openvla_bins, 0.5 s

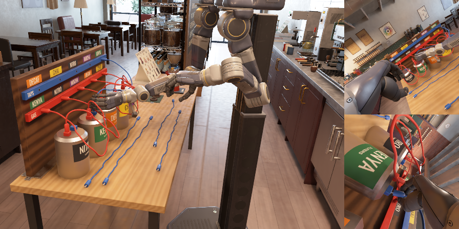R -374 -48 1387, -98 1 17, -16 35 -92, 0, tips 14 42 122, 20 63 126, 4 48 124, -12 49 122, -28 51 109. L 17 -71 1077, -44 70 56, 80 59 -10, 27, tips 15 -26 124, 21 -67 125, 4 -68 125, -13 -68 121, -27 -70 109. Base. Camera 734, 4 -93 -37

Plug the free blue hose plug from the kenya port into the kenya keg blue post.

126 124 127 127 127 129 1 128 128 128 128 128 128 128 128 128 128 128 128 128 127 128 128 128 128 128 128 128 71 128 128 128 128 128 128 128 128 128 128 128 128 128 128 128 128 128 128
